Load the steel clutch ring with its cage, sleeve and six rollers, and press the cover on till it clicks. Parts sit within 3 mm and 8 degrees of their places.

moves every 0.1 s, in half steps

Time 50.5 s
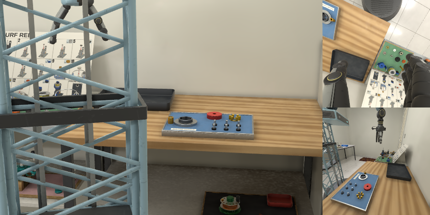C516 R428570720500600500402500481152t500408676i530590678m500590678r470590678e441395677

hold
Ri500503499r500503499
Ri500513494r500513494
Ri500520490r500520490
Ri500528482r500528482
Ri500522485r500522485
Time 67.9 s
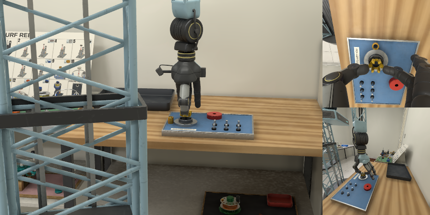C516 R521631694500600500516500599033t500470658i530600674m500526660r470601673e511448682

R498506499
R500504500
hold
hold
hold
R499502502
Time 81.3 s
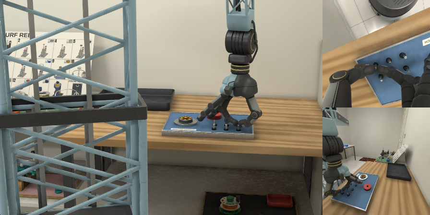C516 R563637674500600500417500556001t500486658i530624657m500510660r470619662e544457650

R500498500t500504500
R500492500t500500499i500499501m500497498r500505496
R499484502t500501498i500493506m500496497r500501499
R492472504r500498501
R480462509t500503498i500492506m500495498r500496503
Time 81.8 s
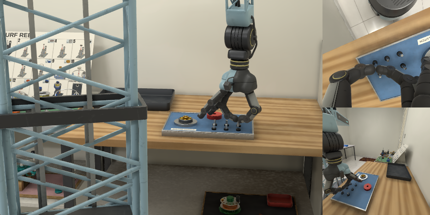C516 R562632674500600500417500556000t500486658i530619662m500509660r470616664e544453650

R460462521i500492506r500497502
R441470532i500492506
R429484538t500504498i500492505r500502499
R425494540i500493504
R425500540
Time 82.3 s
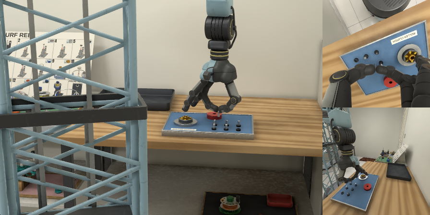C516 R545627683500600500417500556000t500486658i530607670m500509661r470613667e533446661

R426500538
R425500540
R425500540
R426500538i500499501r500499501
R432500537
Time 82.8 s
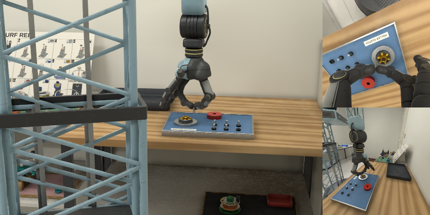C516 R525627694500600500417500556000t500486658i530606670m500509661r470614666e518445676

R447504527
R466510517
R485510506
R496508502
hold
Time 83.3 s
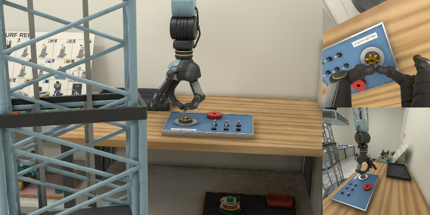C516 R519629697500600500417500556000t500486658i530605671m500509661r470613667e511446682

hold
hold
R500502500
R500504500
R500506500
R500510500
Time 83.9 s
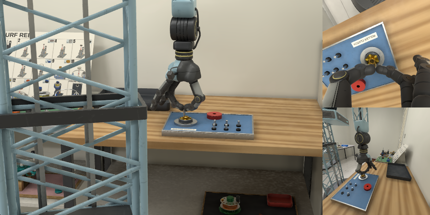C516 R519630697500600500417500556000t500486658i530605671m500509661r470613667e511447682

R500512500
R500512500
R500510500501500498500
R500510500
R498508499
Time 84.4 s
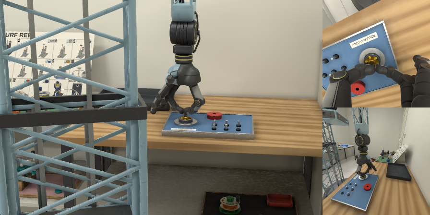C516 R519633697500600500417500556000t500486658i530605671m500509661r470613667e511450683

R500504500
hold
hold
hold
R498502499t500502499m500497498
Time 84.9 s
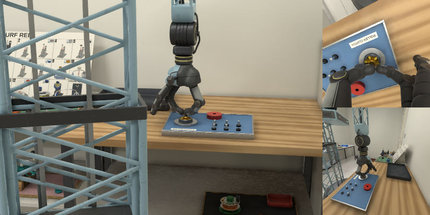C516 R519634697500600500417500556000t500486658i530605671m500509661r470613667e511451683

Rt500499500m500499500
Rm500501500
Rt500499500
R500496500t500498500i500502499m500503500r500501499
R500492500t500495500i500510493m500507500r500506495
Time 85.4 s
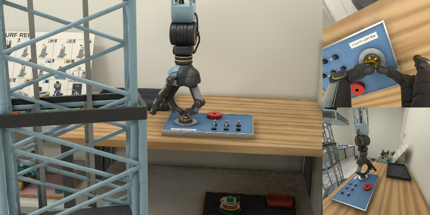C516 R519634697500600500417500556003t500484658i530606670m500510661r470612667e511451683

R507486495t500495500i500514490m500507500r500509492
R516482490500498500500i500514490r500510492
R538484479500496500500t500499500i500510493r500509493
R555490467500496500500i500506495m500501499r500509492
R568496457500496500500i500503497r500505496
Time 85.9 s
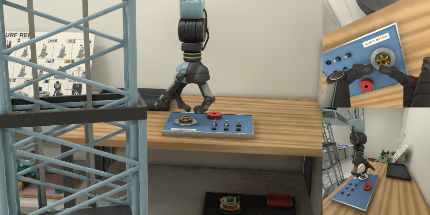C516 R528630691500600500416500554013t500481658i530623659m500517660r470622659e517447678

R572500452500496500500r500503497
R573500454500494500500
R573500454r500501499
R572502452500496500500
R565508457500496500500
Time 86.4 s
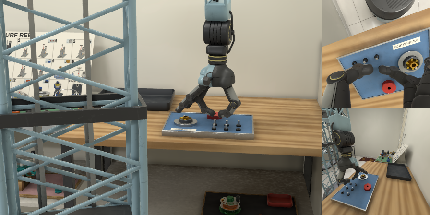C516 R546630680500600500414500550013t500481658i530624657m500517660r470624657e533448663

R548512469500496500500
R529514483
R513512493500498500500
R503508497
R498504499
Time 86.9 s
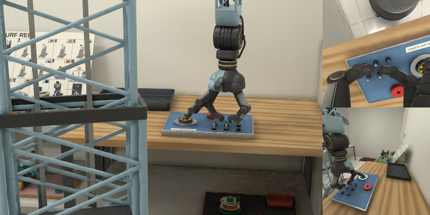C516 R553634675500600500412500548013t500481658i530624657m500517660r470625657e539452656

hold
R500500500
hold
hold
R500508500
R500514500
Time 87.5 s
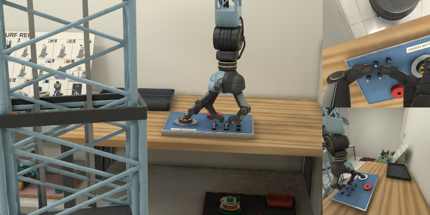C516 R553635675500600500412500548013t500481658i530624657m500517660r470625657e539453656

R500514500
R502510501
hold
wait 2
Rt500504499m500497500
Rt500505499m500495500
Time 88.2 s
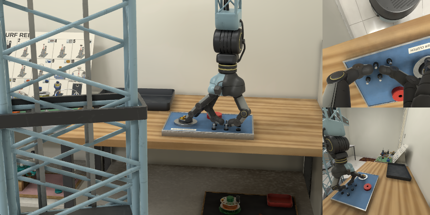C516 R554637675500600500412500548012t500481658i530624657m500516660r470625657e540455656

Rt500505500
Rt500504500m500495500
Rt500503500m500495500
Rt500504500m500495500
Rt500504500m500496500
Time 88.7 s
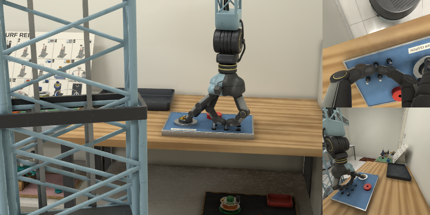C516 R554637675500600500412500548000t500486658i530624657m500510660r470625657e540455656

Rt500501499i500499501m500498499r500499501
Rt500501498i500495504m500496497r500493506
Ri500493506
R498496499t500503498i500492506m500495497r500492506
R498488499i500493506m500495498r500492506
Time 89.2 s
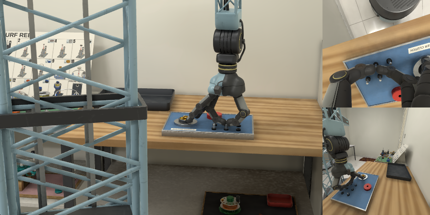C516 R554637675500600500412500548000t500486658i530619661m500509660r470619662e540455656

R495476503500498500500i500492505r500492506
R488466508500496500500i500493505r500492505
R472462516500492500500i500492505r500494504
R449466526500488500500
R431476535500486500500i500496503r500497502
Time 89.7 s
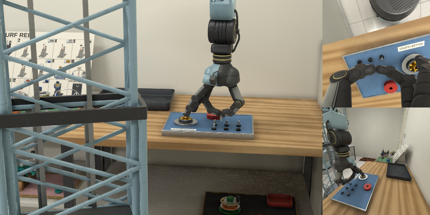C516 R547628679500600501410500543000t500486658i530608669m500509660r470608670e535446660

R425490540500486500500
R425498540500486500500
R425500540499486502500
R423500538497486500500
R426500538500486500500
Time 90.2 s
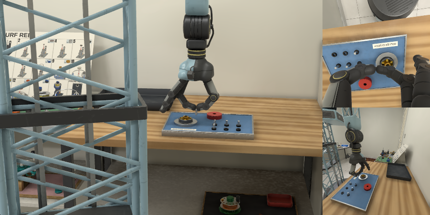C516 R527627689500600500405500531000t500486658i530606671m500509660r470606671e519444675

R438504532500488500500
R457508522500492500500
R476510511500494500500
R489508504
R497504500
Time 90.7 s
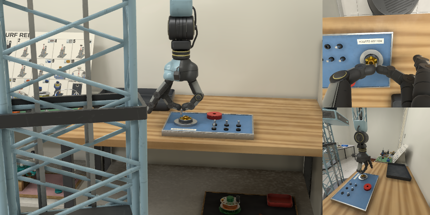C516 R517629694500600500403500524000t500486658i530606671m500509660r470606671e510446682

R500502500
hold
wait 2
R500500500
R502504501
R503508500
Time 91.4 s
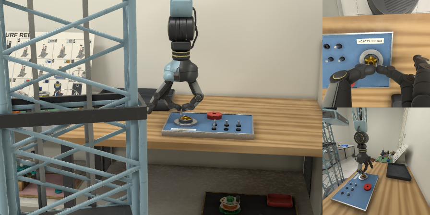C516 R517630695500600500403500524000t500486658i530606671m500509660r470606671e510446682

R501510498
R498510499
R500510500
R500512500
R500512500
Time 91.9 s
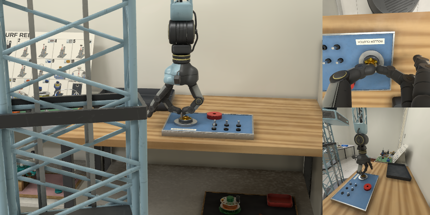C516 R517633694500600500403500524000t500486658i530606671m500509660r470606671e510449683

R500508500
hold
hold
hold
R500502500t500502499m500498499
Rt500501500m500499500
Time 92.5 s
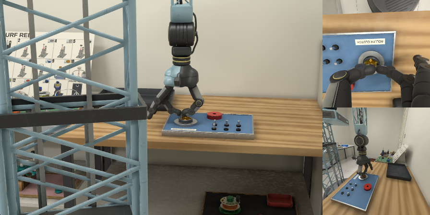C516 R517634694500600500403500524000t500486658i530606671m500509660r470606671e510450683

Rt500499500m500501500
hold
R498496499t500498500m500502500
R500492500t500496500i500508495m500505500r500508495
R505486497500496500500t500494500i500513491m500507500r500513491
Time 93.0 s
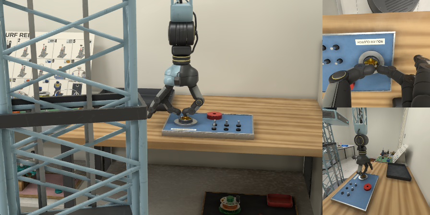C516 R517633694500600500403500524004t500484658i530607670m500511661r470607670e510450683

R516482490500492500500t500496500i500514490r500515489
R536484478500486500500i500511491r500511491
R554492464500480500500i500507494r500507494
R569498453500476500500i500505496r500504496
R574500449500474500500
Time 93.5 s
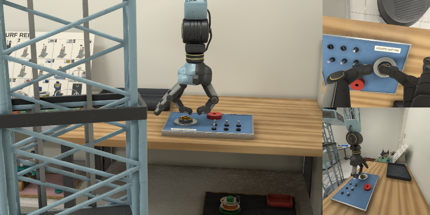C516 R530630686501600500400501507013t500481658i530624657m500517661r470623658e520447675

R573502451500474500500r500502499
R566506456500476500500
R548512466500482500500
R529514480500488500500
R512512492
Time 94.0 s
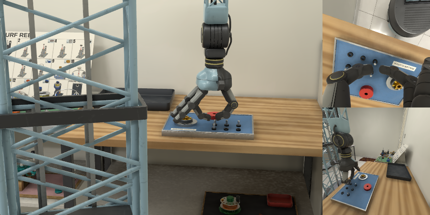C516 R544633677500600500401500489013t500480658i530625657m500517661r470625657e534450662

R504508498
R500504500500500500500
hold
hold
R498508499
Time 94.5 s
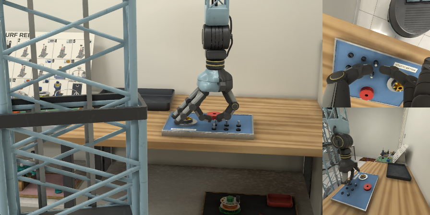C516 R544634677500600500401500489013t500480658i530625657m500517661r470625657e535451661

R498516499
R500516500
R502508501
R500504500
hold
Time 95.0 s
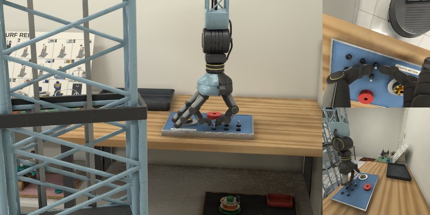C516 R544637677500600500401500489013t500480658i530625657m500517661r470625657e535454662

hold
hold
Rt500504499m500496499
Rt500506500m500494500
hold
Rt500504500m500495500
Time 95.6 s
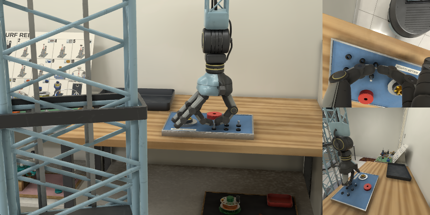C516 R544637677500600500401500489005t500485658i530625657m500512660r470625657e535454662

Rt500504500m500494500
Rt500504500
R500496500t500500499m500499499
R500488500t500501498i500498502m500496497r500498502
R496478505i500495505r500494505
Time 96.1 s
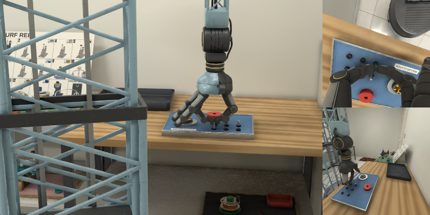C516 R544635677500600500401500489000t500486658i530624658m500509660r470624658e535453662

R490464510t500503498i500493506m500495498r500492506
R477462520i500493506r500493506
R462468534i500494505m500496498r500492506e465468528
R452478546r500492506e456480539
R447490550r500496503e456492542
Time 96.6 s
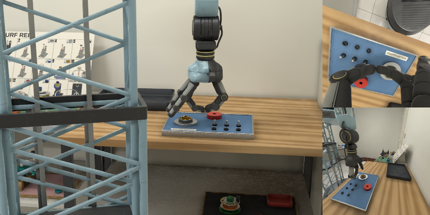C516 R535627685500600500401500489000t500486658i530615665m500509661r470612667e528445667

R447498550r500496502e455498543
R447500550
R454504545
R467508532r500496502
R482510516
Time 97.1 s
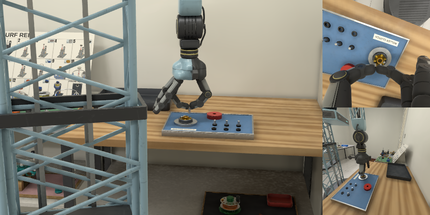C516 R523628696500600500401500489000t500486658i530614666m500509660r470607669e517446677

R492508507
R499504502
R500502500
hold
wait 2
R501502498
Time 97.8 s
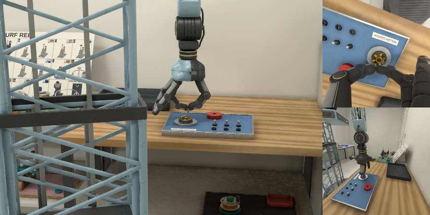C516 R523629697500600500401500489000t500486658i530614666m500509660r470606670e516447678

R501504498
R501506498
R500508500
R498510499
R498512499
